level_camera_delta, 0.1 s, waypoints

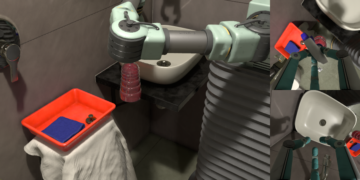R 155 356 1466, 0 100 0, -61 0 -79, 30, tips 0 -23 147, 20 12 147, -20 12 147. L -31 485 1041, -15 97 20, 80 0 59, 11, tips 0 24 146, 6 -6 144, -6 -5 143. Camera 1482, 0 54 84, 100 1 0

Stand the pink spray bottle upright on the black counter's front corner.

R500500500500500500499t500500500i500500501m500500501 L565498502500519499507t500464476i487526482m512524484
